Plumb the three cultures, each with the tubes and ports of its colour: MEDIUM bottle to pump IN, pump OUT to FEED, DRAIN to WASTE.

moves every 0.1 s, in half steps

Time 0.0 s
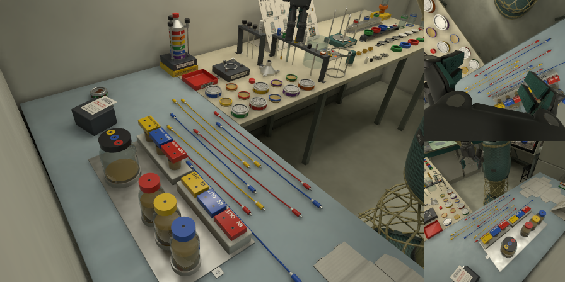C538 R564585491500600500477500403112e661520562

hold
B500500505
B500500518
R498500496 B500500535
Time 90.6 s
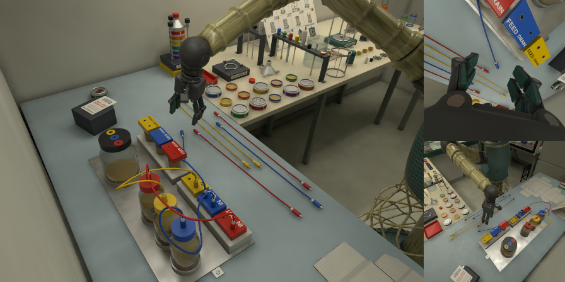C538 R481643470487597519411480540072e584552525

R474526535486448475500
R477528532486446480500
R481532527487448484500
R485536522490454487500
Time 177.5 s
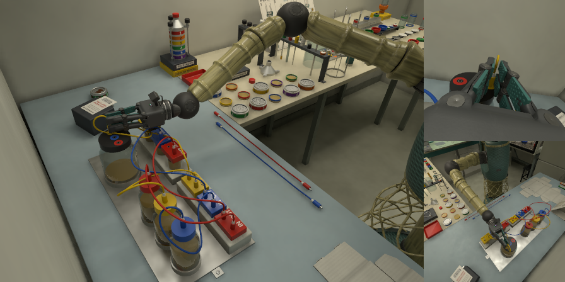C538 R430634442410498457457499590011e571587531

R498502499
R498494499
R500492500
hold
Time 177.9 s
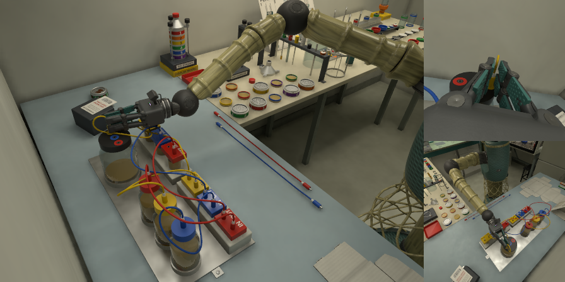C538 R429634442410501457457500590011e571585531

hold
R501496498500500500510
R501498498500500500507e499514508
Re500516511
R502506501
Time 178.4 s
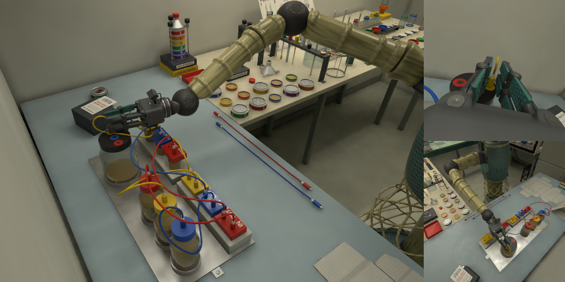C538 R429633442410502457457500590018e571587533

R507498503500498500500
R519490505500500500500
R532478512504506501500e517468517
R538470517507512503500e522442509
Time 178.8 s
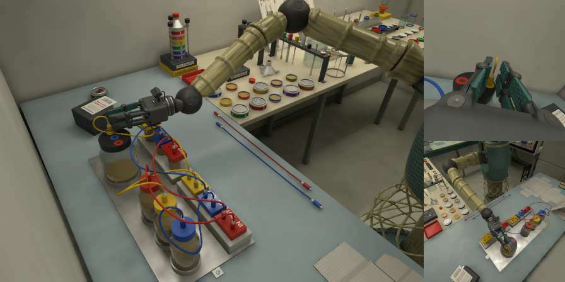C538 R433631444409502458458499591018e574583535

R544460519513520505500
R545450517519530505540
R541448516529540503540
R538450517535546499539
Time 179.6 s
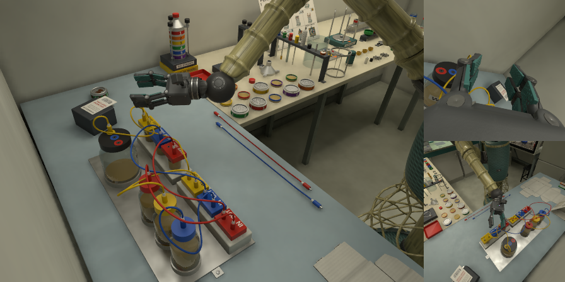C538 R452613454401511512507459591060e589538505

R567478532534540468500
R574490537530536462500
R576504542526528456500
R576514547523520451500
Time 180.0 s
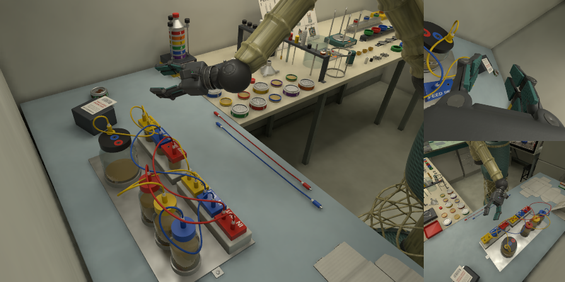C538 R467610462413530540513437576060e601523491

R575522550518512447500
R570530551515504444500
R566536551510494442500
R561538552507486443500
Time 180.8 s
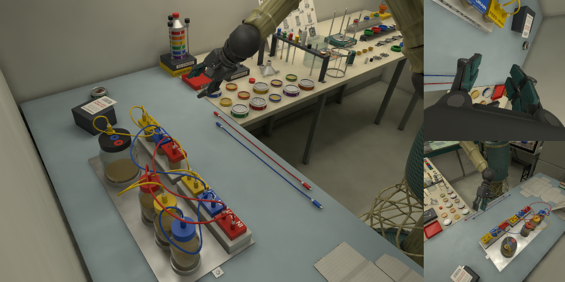C538 R494624483449578536448438559060e611521521

R537536536500460457500
R532536534499458459500
R529536531498456461500
R528536528499454463500
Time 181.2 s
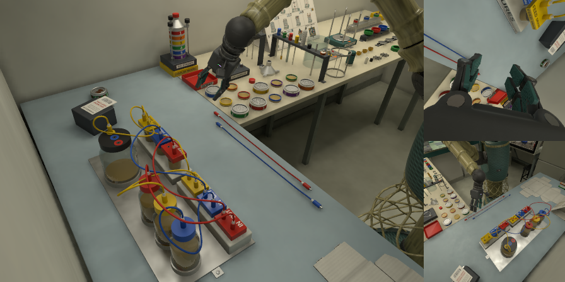C538 R502632490467592522416460538060e611530541

R527536525498452467500
R524534522497450469500
R520536521498448473500
R517534517499448476500
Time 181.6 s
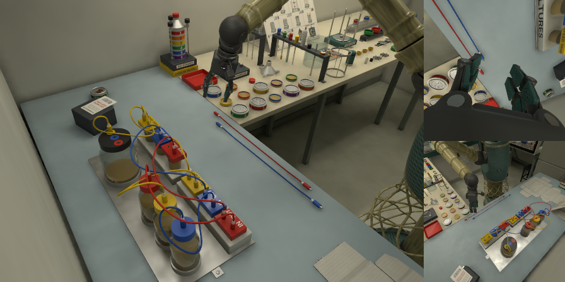C538 R507640495482598511402482503060e609542555

R518536515498448478500
R516538515497448480500
R514542514496448481500
R513546511496450483500
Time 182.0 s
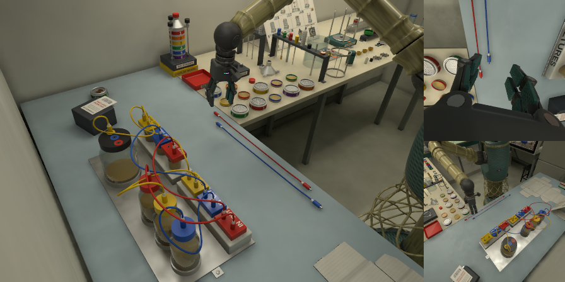C538 R510647498493600505405495470060e607553563

R510546508496458488500
R509542505497466492500
R507532503498476495500
R506522502499484497500
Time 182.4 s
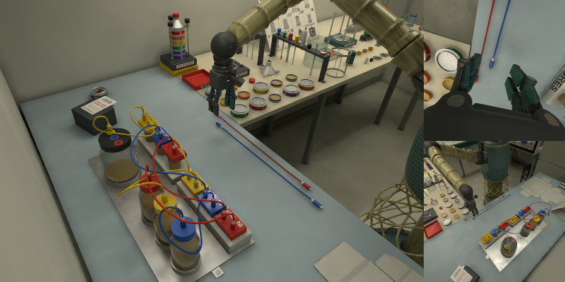C538 R512657500501600501419502442060e604560566

hold
hold
hold
R500500500
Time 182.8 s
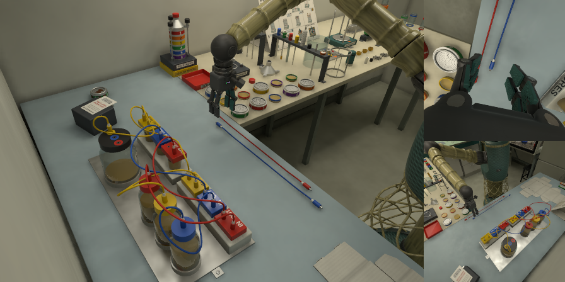C538 R513658500501600501421502439060e604561566

hold
hold
hold
R501516496501502498460
R503538497
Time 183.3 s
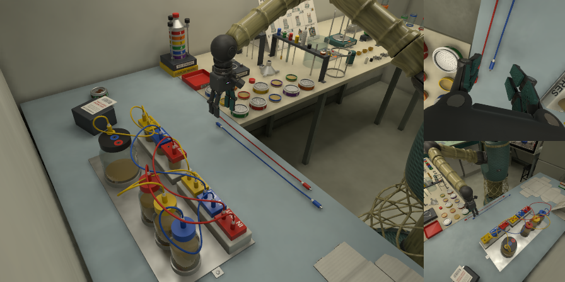C538 R513659500502600501420502439060e604562566

R503562499500504500500e485514494
R502572501
R503562499500502500500
R503548499
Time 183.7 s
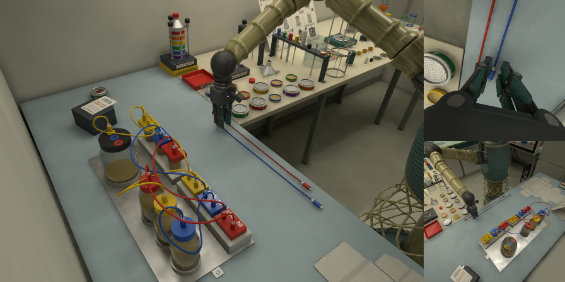C538 R513674500503600501419503441020e600566565

R503530499
R503518499500500500480
hold
R500502500
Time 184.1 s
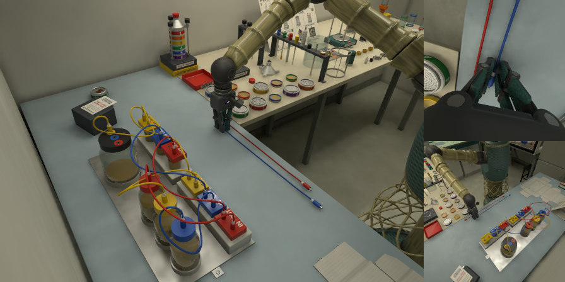C538 R514678500503600501419503442012e599568565

hold
hold
hold
R498492499502502501500
R495482496501506503500
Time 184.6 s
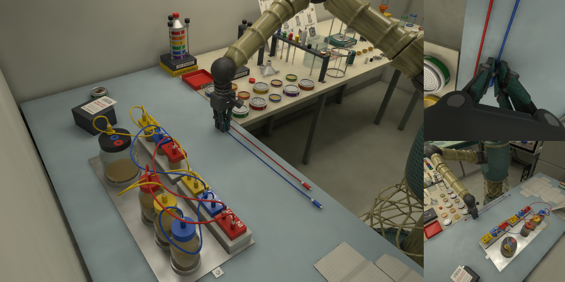C538 R514678500503600501419503442011e599567565

R493468491505514504500
R491458490508524507500
R486454486511536511500
R485454483511544515500
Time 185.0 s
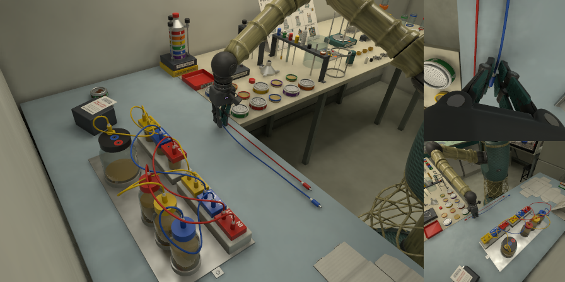C538 R511670498498600506410501457011e599561560

R484460481510550519500
R482462480507552522500
R480466479505552526500
R478468479502552529500e505446448
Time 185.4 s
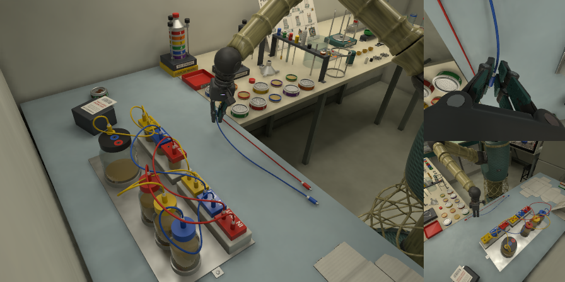C538 R507662494486598515401487494011e600550551

R479468477499552530500e506448446
R480468475498550532500
R477470476498548533500
R475470475495546535500
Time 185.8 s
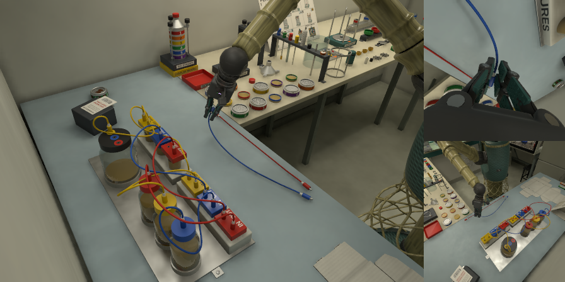C538 R502655490470593523412464530011e601539539

R475470475494546538500
R477470476493544540500
R475468475490542541500
R473468477490540543500
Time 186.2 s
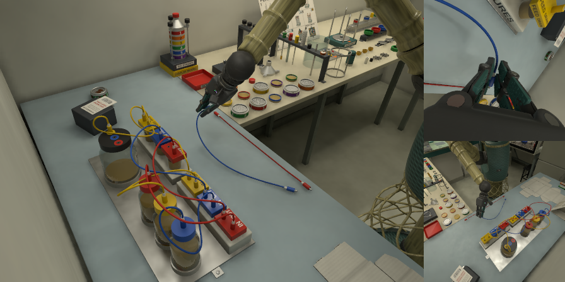C538 R496649485453583531440445558011e602531525

R471468476489536545500
R470468473488534547500
R470466473487532549500
R468466472485526550500
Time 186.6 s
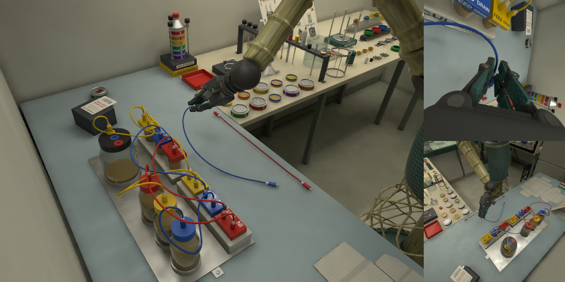C538 R490642479436567539478436574011e601526512

R465466474482518551500
R463468473478512551500
R461470472473502552500
R459474473472492549500
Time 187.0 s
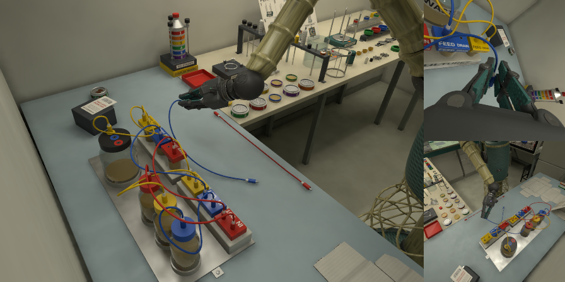C538 R481635473418545536508447584011e598528509

R460480476470480544500
R462484477468470539500
R466490478468462533500
R467494481468456528500
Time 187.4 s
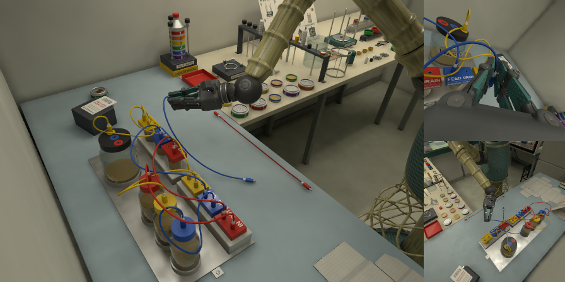C538 R473631467404525511503470595011e594539526

R469500481470452523500
R472504485469450518500
R473508485471448514500
R477510487474450511500
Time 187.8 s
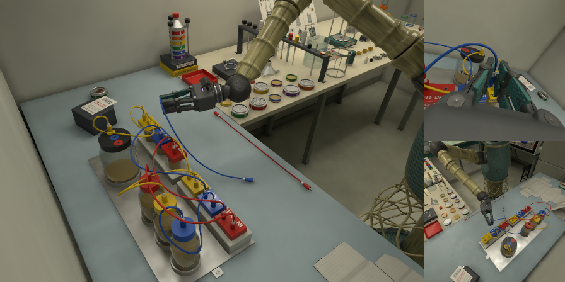C538 R466631462404510473472491596011e592562552

R476516489482456508500
R476522489487466506500
R480524490492480503500
R483522493496490500500e490548509
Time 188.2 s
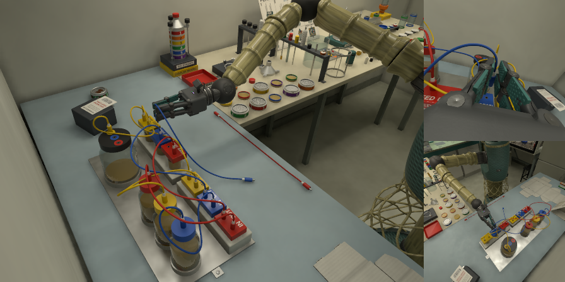C538 R462636459414502450450499586011e590585565

R489516496e490524498
R495510496e493510495
Re497502497
R498500499
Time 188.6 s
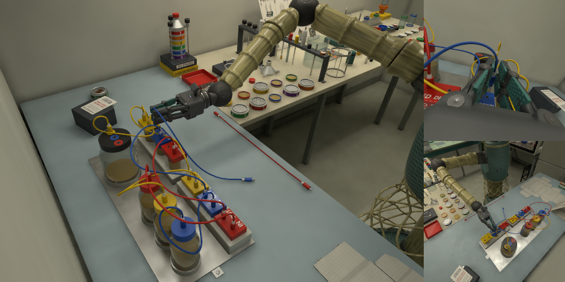C538 R460638459414502448448500586011e589588564

R499498497
hold
hold
R502500501
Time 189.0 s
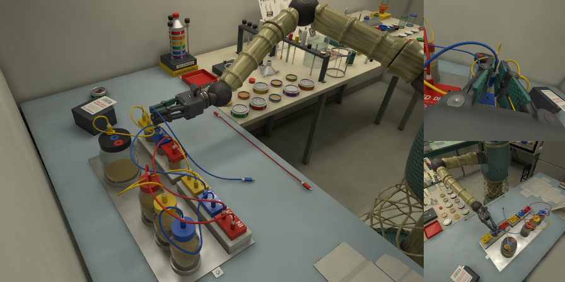C538 R460638458414502448448500586011e589588564

hold
hold
R500512504499500504500
R502524507499500508500
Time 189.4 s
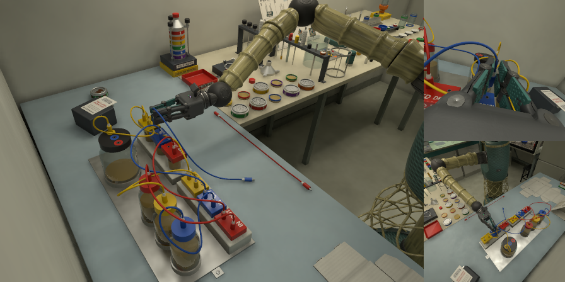C538 R460639459414501448448500586011e589590564

R502530507
R500526500
R501520496
R501516496
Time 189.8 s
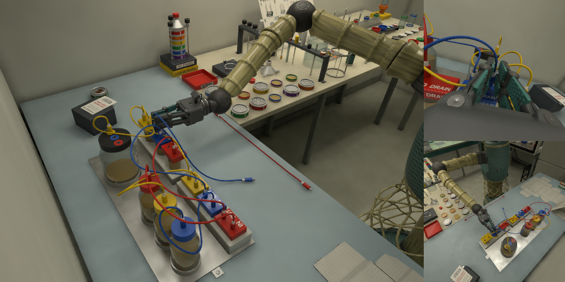C538 R460645460414499448448499586011e588595565

R500518500
R500522500
R500532500
R500540500
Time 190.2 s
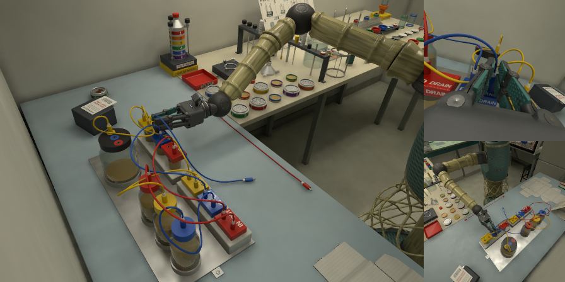C538 R460647460414496448448498586011e587597565

R499542502
R499546502
R499546502
R499536502503498493500
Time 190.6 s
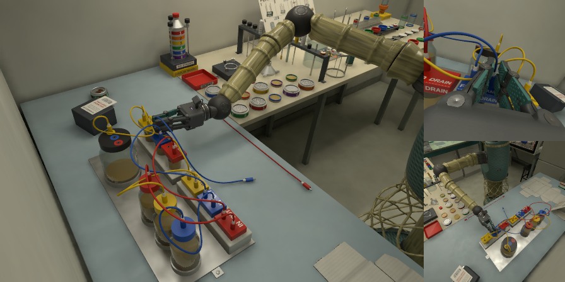C538 R460648460414495448448498586011e587599565

R500524500e501490498
R500510500
R500500500
R500494500
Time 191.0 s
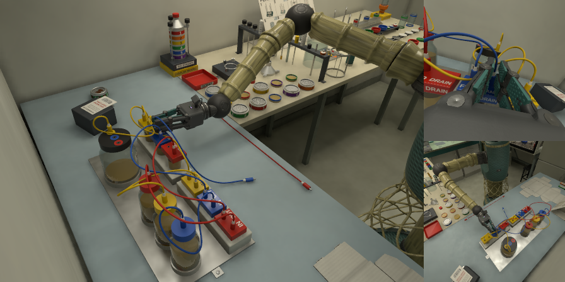C538 R460648460415497448448499585011e587597565

R502492501
hold
hold
R502494501500500500510
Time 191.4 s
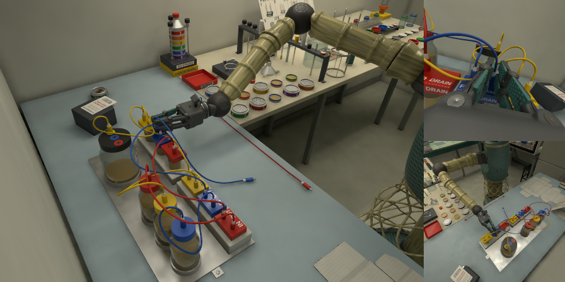C538 R460648460415499448448499585011e587596565

R501498498499500502509
hold
R500502500
R507498505
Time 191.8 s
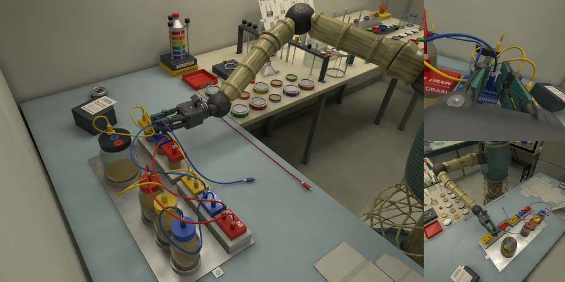C538 R460648460415498448448499585020e587597565

R518496509
R534490517500506500500
R546482526498514499540
R558470527496524499500
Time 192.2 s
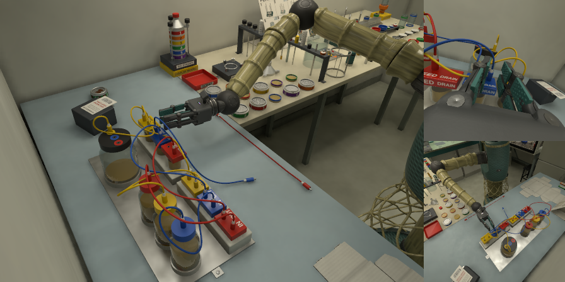C538 R468645465411497454454500589034e592594569

R567464522495534496500
R570464508494544489500e511426483
R569468493489548483500e496424462
R574474471489546474500
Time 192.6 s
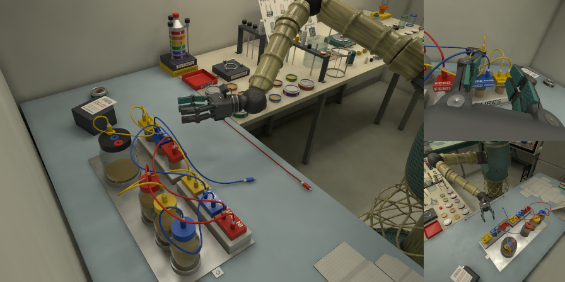C538 R483638465402505483484509598060e595580567

R578480453486540464500
R579488441487528456500
R577496434487518450500
R573504434489508444500
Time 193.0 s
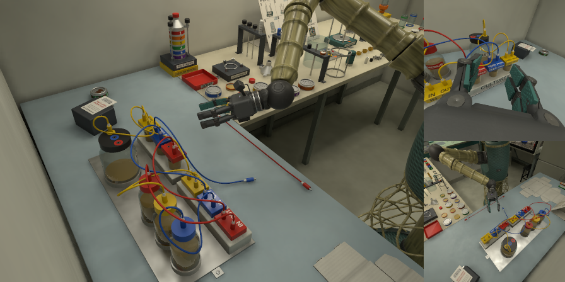C538 R499636454407536499507519598060e593565556

R566508435493500441500
R560512440497494441500
R555514442501488442500
R548518448503484443500
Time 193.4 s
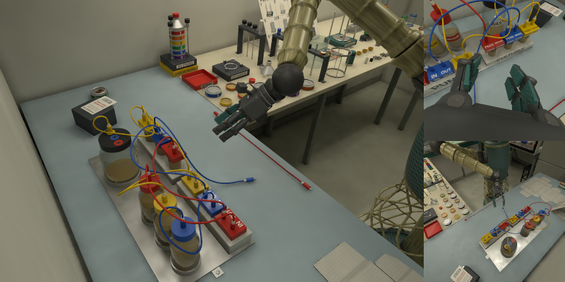C538 R512639442430571495509516598060e595554549

R543522455505484444500
R539524461507482445500e480504473
R536528463509478443500e470522473
R531532469510478446500
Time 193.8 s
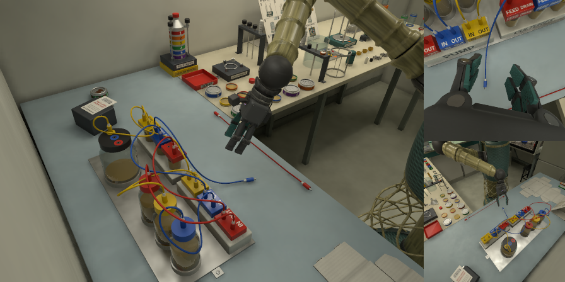C538 R520645434464593493500508600060e591554542

R525536473513478449500
R522540476513480456500
R518542481510484463500
R513540488508488473500
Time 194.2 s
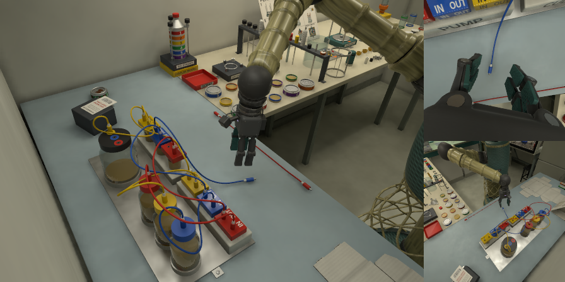C538 R524652430492600498489501599060e583561534

R509536493507492483500
R507526494504496491500
R503518497501498496500
hold
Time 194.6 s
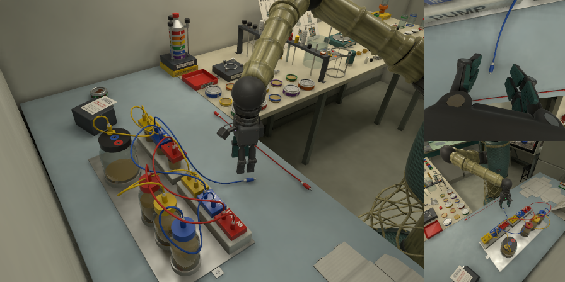C538 R526659429501600501485499599060e579564530

hold
hold
hold
hold
R503518497500496500460
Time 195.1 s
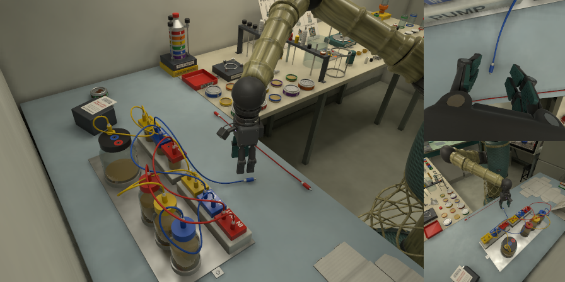C538 R526659429501600501484500599060e579564530

R506538496500494500500
R505560498501492498500
R504572500501492498500
R504566500
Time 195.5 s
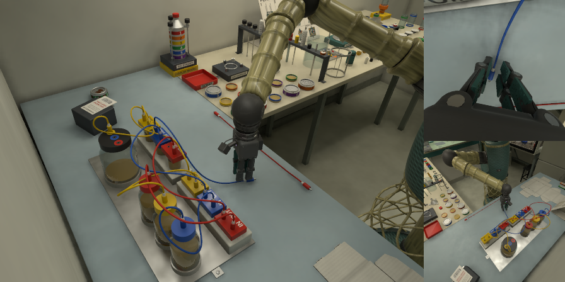C538 R527672429502600501479499598020e576570528

R503548499500498500500
R503528499
R500516500499500502480
R500508500
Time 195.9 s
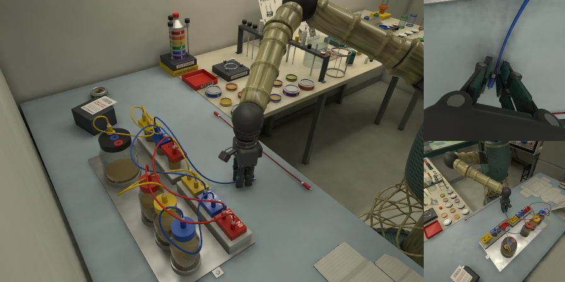C538 R527678428501600501478499598013e574573528

hold
hold
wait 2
R499492502
R495480502500502504500
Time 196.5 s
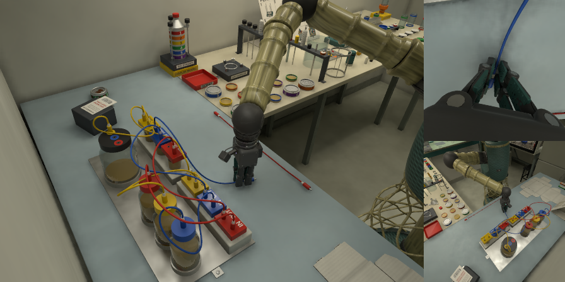C538 R527678429501600501479499598011e574573528

R490460505498508512500
R484444507496516520500
R476430512495522530500e533452526
R468426516494528538500
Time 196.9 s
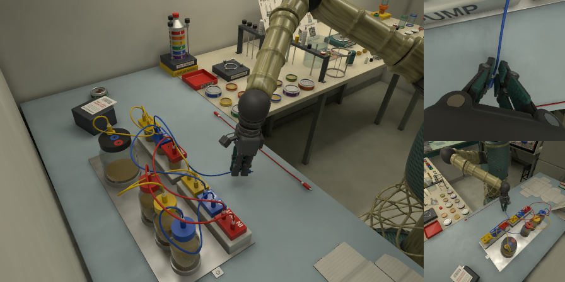C538 R523667430487599499489499599011e580565531

R459424523494530543500
R455424528495532547500
R448422534498532551500
R444422538499532551500
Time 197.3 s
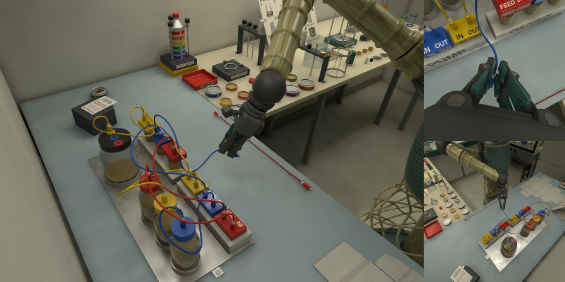C538 R513650437454589502512504599011e589551534

R438420544504530551500
R434418549506528552500e521464489
R428414553508526550500e514474491
R423412556509522549500e510478487
